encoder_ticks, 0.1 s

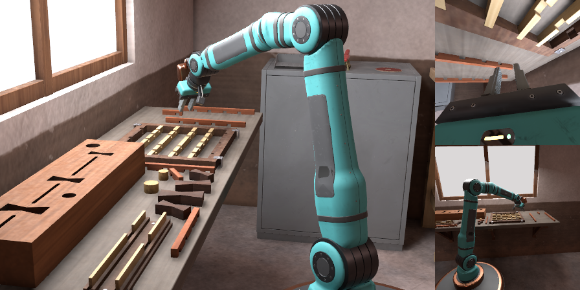R joints 55 9 102 -5 31 7, 517 -669 89, 32 -53 -78, 85 52 0, 28. Camera 369 1407 546, 2 -96 -28, -100 -2 1
2675,2152,3205,1996,2395,2123,28

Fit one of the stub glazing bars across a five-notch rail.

2718,2219,3119,2205,2420,1811,28
